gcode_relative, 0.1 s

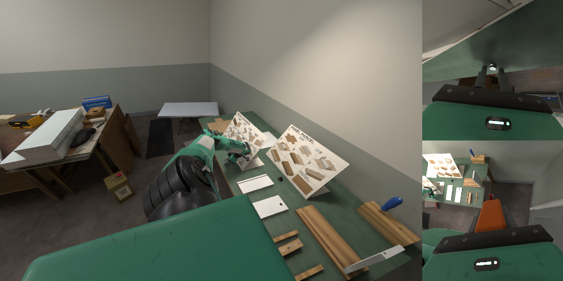R 320 -328 759, 50 24 -83, 28 -95 -11, 42. L 416 769 20, -45 35 -82, -62 -79 0, 26. Base. Head 72 37. Camera 80 83 807, 24 76 -61, 95 -30 0

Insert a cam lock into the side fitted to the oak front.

T1 G91 G1 X0.0 Y0.0 Z0.0 A0.0 B0.0 C0.0 S32.3
T2 G91 G1 X0.4 Y-0.1 Z-0.7
